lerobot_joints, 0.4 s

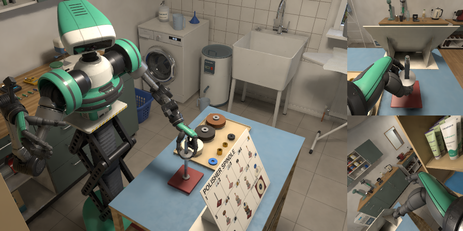R joints 12 44 62 133 63 -97 82, 341 -461 518, 81 49 -32, 51 -86 -3, 96, tips 15 -12 123, 21 106 124, 4 106 125, -13 107 122, -28 104 102. L joints 30 22 -41 110 13 -71 80, 520 2 172, 20 -55 -81, -95 -32 -2, 30, tips 15 -14 124, 15 -75 125, 6 -45 63, -10 -42 56, -22 -42 51. Torso joints 386. Base. Camera 1018 -836 1076, -45 68 -58, 84 55 -2
{"right_j1.pos": 11.9, "right_j2.pos": 44.4, "right_j3.pos": 62.1, "right_j4.pos": 132.6, "right_j5.pos": 63.4, "right_j6.pos": -96.8, "right_j7.pos": 81.8, "right_grip.pos": 100, "right_thumb_x.pos": 14.9, "right_thumb_y.pos": -12.0, "right_thumb_z.pos": 123.1, "right_index_x.pos": 21.1, "right_index_y.pos": 105.6, "right_index_z.pos": 124.2, "right_middle_x.pos": 3.9, "right_middle_y.pos": 106.3, "right_middle_z.pos": 125.3, "right_ring_x.pos": -12.5, "right_ring_y.pos": 106.7, "right_ring_z.pos": 121.6, "right_little_x.pos": -28.1, "right_little_y.pos": 104.4, "right_little_z.pos": 102.2, "left_j1.pos": 30.4, "left_j2.pos": 22.3, "left_j3.pos": -41.2, "left_j4.pos": 110.5, "left_j5.pos": 13.2, "left_j6.pos": -71.5, "left_j7.pos": 79.9, "left_grip.pos": 32, "left_thumb_x.pos": 15.1, "left_thumb_y.pos": -14.4, "left_thumb_z.pos": 124.2, "left_index_x.pos": 14.7, "left_index_y.pos": -74.8, "left_index_z.pos": 124.8, "left_middle_x.pos": 6.0, "left_middle_y.pos": -44.7, "left_middle_z.pos": 63.0, "left_ring_x.pos": -10.4, "left_ring_y.pos": -42.4, "left_ring_z.pos": 56.2, "left_little_x.pos": -21.9, "left_little_y.pos": -41.5, "left_little_z.pos": 51.3, "t1.pos": 386.5, "forward.pos": 0.0, "left.pos": 0.0, "turn_left.pos": 0.0}

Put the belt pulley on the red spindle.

{"right_j1.pos": 12.0, "right_j2.pos": 44.5, "right_j3.pos": 61.8, "right_j4.pos": 132.5, "right_j5.pos": 63.3, "right_j6.pos": -96.7, "right_j7.pos": 82.0, "right_grip.pos": 100, "right_thumb_x.pos": 14.9, "right_thumb_y.pos": -12.0, "right_thumb_z.pos": 123.1, "right_index_x.pos": 21.1, "right_index_y.pos": 105.6, "right_index_z.pos": 124.2, "right_middle_x.pos": 3.9, "right_middle_y.pos": 106.3, "right_middle_z.pos": 125.3, "right_ring_x.pos": -12.6, "right_ring_y.pos": 106.7, "right_ring_z.pos": 121.6, "right_little_x.pos": -28.2, "right_little_y.pos": 104.3, "right_little_z.pos": 102.2, "left_j1.pos": 24.9, "left_j2.pos": 22.3, "left_j3.pos": -43.8, "left_j4.pos": 102.7, "left_j5.pos": 7.7, "left_j6.pos": -59.5, "left_j7.pos": 81.6, "left_grip.pos": 16, "left_thumb_x.pos": 16.1, "left_thumb_y.pos": -32.9, "left_thumb_z.pos": 121.2, "left_index_x.pos": 17.1, "left_index_y.pos": -58.2, "left_index_z.pos": 121.4, "left_middle_x.pos": 6.0, "left_middle_y.pos": -44.8, "left_middle_z.pos": 63.0, "left_ring_x.pos": -10.6, "left_ring_y.pos": -42.7, "left_ring_z.pos": 55.9, "left_little_x.pos": -21.2, "left_little_y.pos": -40.8, "left_little_z.pos": 51.9, "t1.pos": 386.1, "forward.pos": 0.0, "left.pos": 0.0, "turn_left.pos": 0.0}
